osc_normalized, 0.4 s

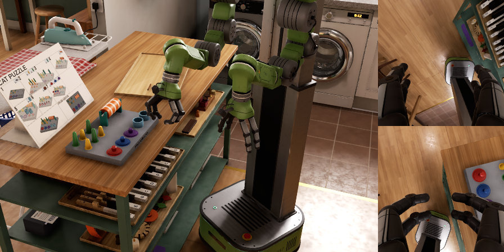R 578 76 172, 33 13 -94, 36 -93 0, 38, tips 18 -27 130, 18 27 131, -18 27 130, -18 -27 130. L 423 311 175, 0 0 -100, 0 -100 0, 126, tips 18 74 147, 18 -74 147, -18 -74 147, -18 74 147. Base. Camera 1307 1260 1016, -49 -69 -53, -82 58 1

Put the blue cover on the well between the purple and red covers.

[-0.075, 0.078, 0.030, -0.003, -0.008, 0.043, 0.39, 0.000, 0.000, 0.000, 0.000, 0.000, 0.000, 0.000, 0.000, 0.000, 0.000, 0.000, 0.000, 0.000, 0.002, -0.001, 0.000, 0.000, 0.000, -1.00, 0.000, 0.000, 0.000, 0.000, 0.000, 0.000, 0.000, 0.000, 0.000, 0.000, 0.000, 0.000, 0.000, 0.000, 0.000]
